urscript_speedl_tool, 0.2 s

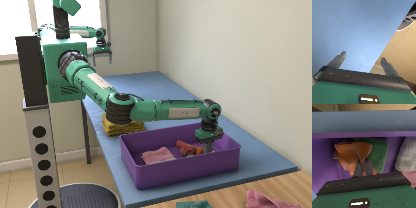R 209 685 1242, -1 100 1, -88 0 -47, 9. L -381 507 2240, 0 100 0, -84 0 -55, 110. Base. Camera 740, -1 34 94, 100 2 0

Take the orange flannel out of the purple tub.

speedl(in_tool([0.000, -0.012, -0.063, 0.00, 0.00, 0.08]), a=5) # right
rq_move(245) # right
speedl(in_tool([0.000, 0.000, 0.000, 0.00, 0.00, 0.00]), a=5) # left
rq_move(1) # left
set_base([0.000, 0.000, 0.00])
